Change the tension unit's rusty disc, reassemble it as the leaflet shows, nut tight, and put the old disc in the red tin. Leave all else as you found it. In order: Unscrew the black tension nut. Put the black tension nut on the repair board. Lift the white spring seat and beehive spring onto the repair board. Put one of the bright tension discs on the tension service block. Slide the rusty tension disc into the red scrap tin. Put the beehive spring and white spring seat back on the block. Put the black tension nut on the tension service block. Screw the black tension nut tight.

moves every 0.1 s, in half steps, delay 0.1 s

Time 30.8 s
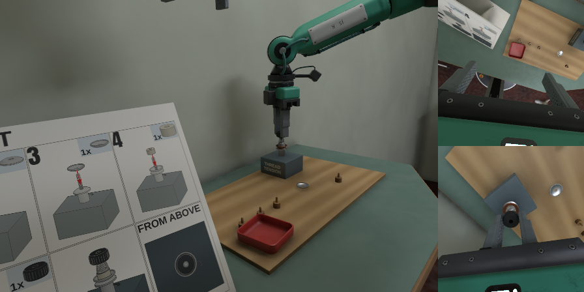C516 R539553444501600499548499412026e626465429 L494481368501600499559500580110e479439277

R500498500503374502500
R500498500503376502500
R500496500503376502500e494496499
R500496500502376501500
R500496500502374501500
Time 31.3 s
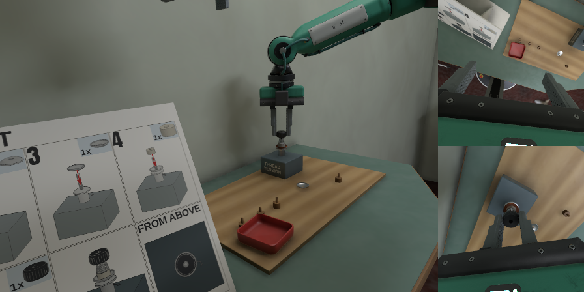C516 R539553444500600500600500505026e626465429 L494481368501600499559500580110e479439277

R500496500503374499500e491496500
R500494500503378499500
R500494500503388499500
R500496500502428501500
hold
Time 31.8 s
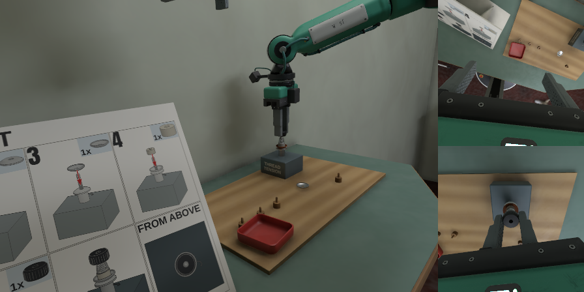C516 R539552444500600500552500585026e626466429 L494481368501600499559500580110e479439277

hold
hold
hold
hold
R503480495
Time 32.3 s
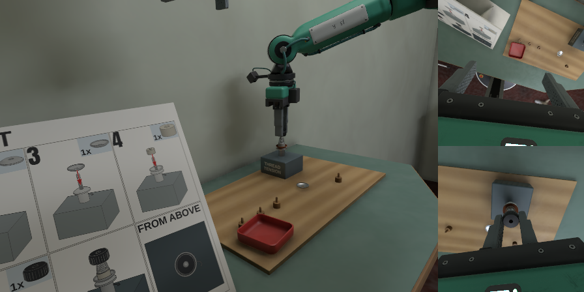C516 R539552444500600500550500586026e626466429 L494481368501600499559500580110e479439277

R510464490
R530458476
R551466462
R570482450
R578502443
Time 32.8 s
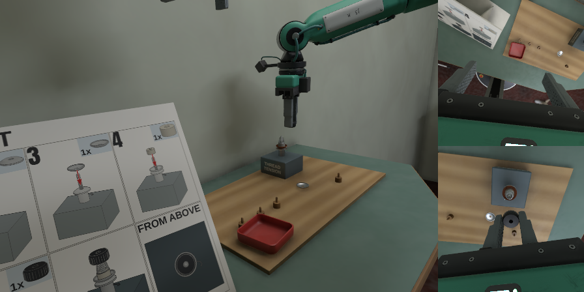C516 R549545438499600500551500586026e639465427 L494481368501600499559500580110e479439277

R578522443
R575536446
R570550450
R561562454e552556497
R545574466e530548501
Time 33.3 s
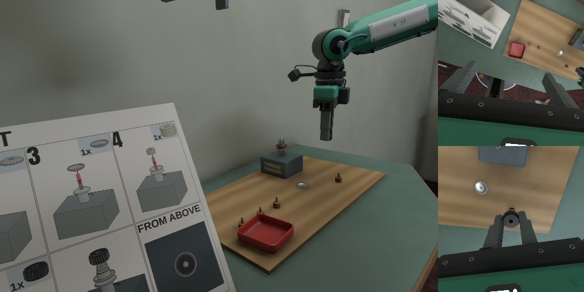C516 R567555425499600500551500586026e657476425 L494481368501600499559500580110e479439277

R530578476e507534504
R516566488
R506546494
R501522498
hold
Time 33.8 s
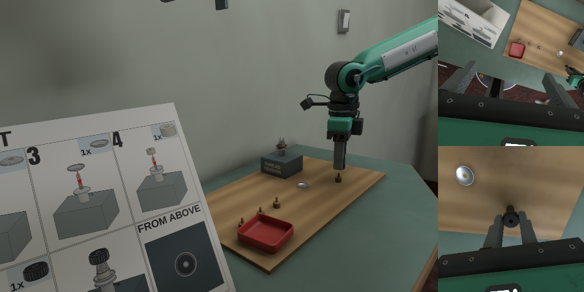C516 R571570422500600500550500586026e658481426 L494481368501600499559500580110e479439277

R501498498
hold
hold
R500502496
R501506494
R500512496
